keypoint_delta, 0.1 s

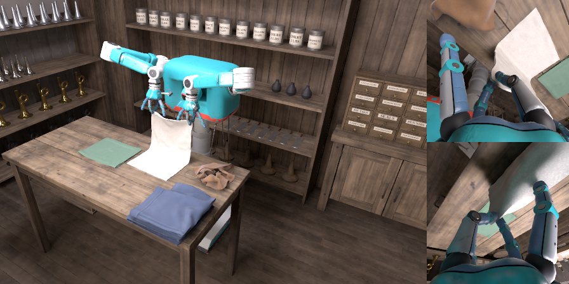R -309 732 1578, -10 98 -17, -48 -20 -85, 0, tips 0 -10 121, 76 0 122, 0 3 124, -75 0 122. L -96 733 1454, -5 100 -8, -48 -10 -87, 0, tips 0 2 124, 85 0 118, 0 -11 124, -75 0 121. Base. Camera 1774, 2 50 86, 100 -3 0

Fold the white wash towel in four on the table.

R505510509501500501501500501t500522484i500500500m500466466 L504510509500499497504500504t500471477i500500499m500539467r500500500 B500500500
